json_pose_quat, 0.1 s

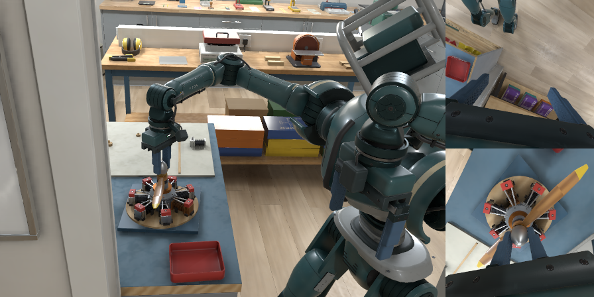R 491 -299 147, 1 -1 -100, 79 62 0, 29. L 307 281 351, 0 0 -100, 0 100 0, 110. Base. Camera 698 673 743, -33 -82 -47, -94 34 6
{"right": {"position": [0.491, -0.299, 0.147], "rotation": [0.005, 0.437, 0.900, -0.003], "gripper": 0.029}, "left": {"position": [0.307, 0.281, 0.351], "rotation": [0.000, 0.000, -1.000, 0.000], "gripper": 0.110}, "base": [0.000, 0.000, 0.000]}

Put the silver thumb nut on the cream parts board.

{"right": {"position": [0.490, -0.296, 0.147], "rotation": [0.002, 0.206, 0.979, -0.001], "gripper": 0.000}}
